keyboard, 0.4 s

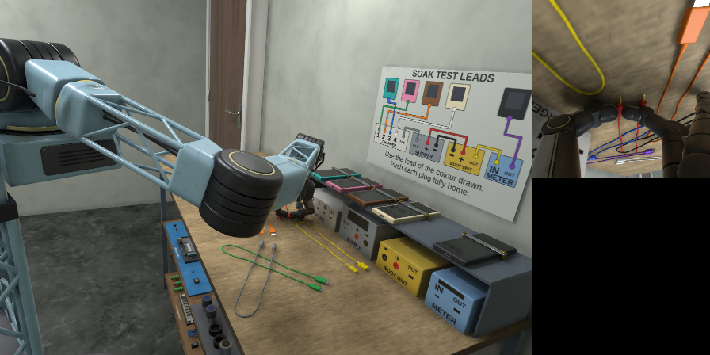R 108 483 1039, -10 93 34, -99 -10 -1, 4, tips 0 -17 157, 30 121 160, 0 10 160, -30 121 160. Base. Camera 489, 2 32 95, 100 -7 0

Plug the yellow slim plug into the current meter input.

> r6 x4 thumb 0 4 -1 index 0 -8 6 middle 0 -3 -1 ring 0 -8 6
